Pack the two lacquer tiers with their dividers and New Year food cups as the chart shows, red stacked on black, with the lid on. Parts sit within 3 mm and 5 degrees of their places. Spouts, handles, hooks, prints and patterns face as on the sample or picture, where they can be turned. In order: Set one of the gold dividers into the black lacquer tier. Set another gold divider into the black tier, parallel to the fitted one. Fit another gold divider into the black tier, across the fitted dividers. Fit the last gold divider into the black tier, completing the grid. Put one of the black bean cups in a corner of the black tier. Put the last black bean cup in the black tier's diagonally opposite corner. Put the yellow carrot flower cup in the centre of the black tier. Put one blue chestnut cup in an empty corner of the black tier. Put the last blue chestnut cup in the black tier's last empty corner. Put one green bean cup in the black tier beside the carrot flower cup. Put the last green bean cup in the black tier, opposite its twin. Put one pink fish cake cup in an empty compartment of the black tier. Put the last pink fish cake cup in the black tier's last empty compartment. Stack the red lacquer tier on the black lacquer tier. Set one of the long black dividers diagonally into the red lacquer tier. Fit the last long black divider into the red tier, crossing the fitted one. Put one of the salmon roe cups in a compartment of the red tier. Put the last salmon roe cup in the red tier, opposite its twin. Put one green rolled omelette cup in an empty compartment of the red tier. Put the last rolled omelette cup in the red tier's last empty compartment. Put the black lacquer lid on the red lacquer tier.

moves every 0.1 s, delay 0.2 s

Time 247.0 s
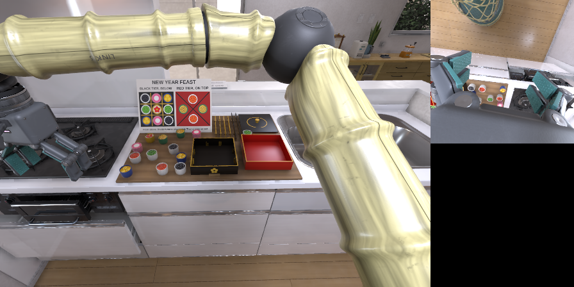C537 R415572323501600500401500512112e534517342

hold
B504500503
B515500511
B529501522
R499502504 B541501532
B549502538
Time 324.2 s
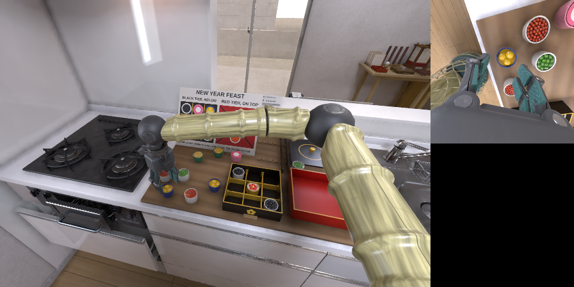C537 R453636370501600500569499572058e573566357

R500503499500509500500
R500502500500506500500
R500501500
hold
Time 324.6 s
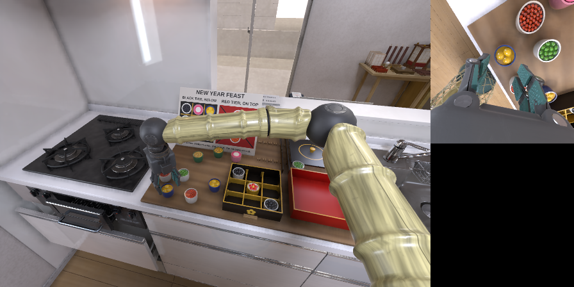C537 R454637370501600501582499557058e573566357

R500500500500500500500
hold
R500501500
R500505499
R499511499
R499516499
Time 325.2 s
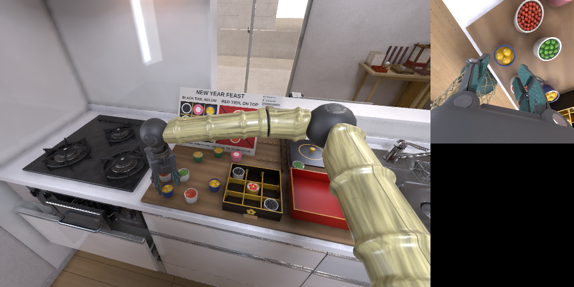C537 R454638370500600500584499555058e573566357

R499518500
R500517500
R500513500
R500507500
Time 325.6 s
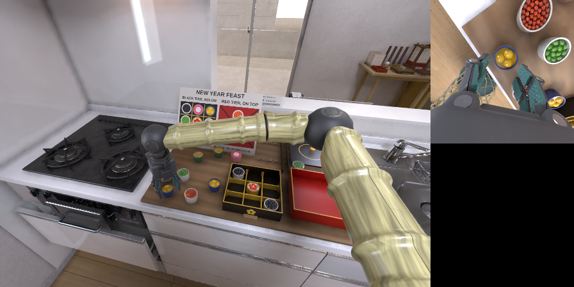C537 R454644370501600500584499555058e572569357

hold
hold
R500499500500501500490
hold
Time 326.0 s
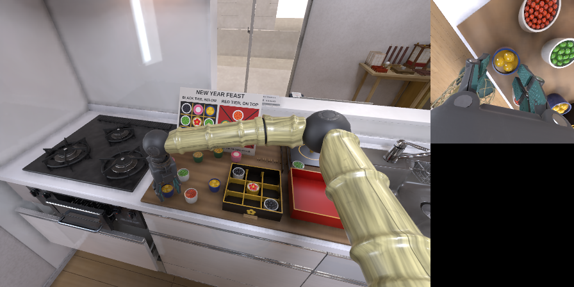C537 R454648370500600500584499555058e572571357

R500500500500500500500
hold
hold
hold
R500495500
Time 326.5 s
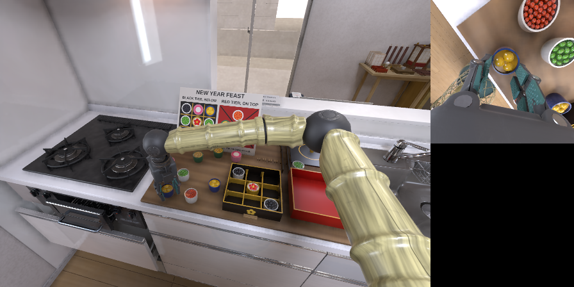C537 R454648370500600500584499554049e572571357

R500488500500499500500e503497499
R501480500500496500500e503493499
R502475500500492500500e503490499
R506471500500487500500
R511474498500483500500
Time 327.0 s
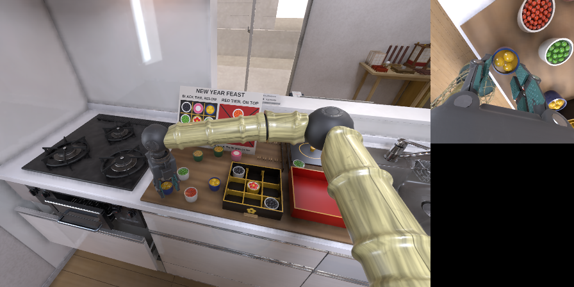C537 R454642370500600500583499556049e573568357

R516476498500482500500
R520480498500482500500
R523483499500482500500
R525487498500483500500
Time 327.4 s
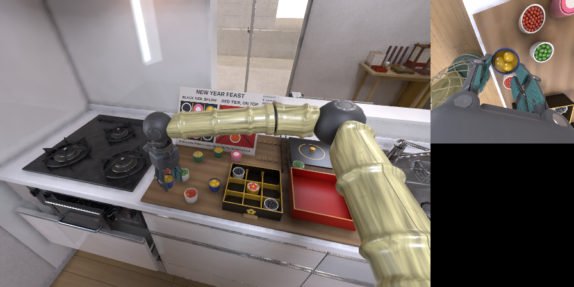C537 R460630370500600501565499576049e581562355

R527490498500483500500
R529492498500482499500e529500492
R531494498500482499500e530501491
R532496498499482500500e530502490
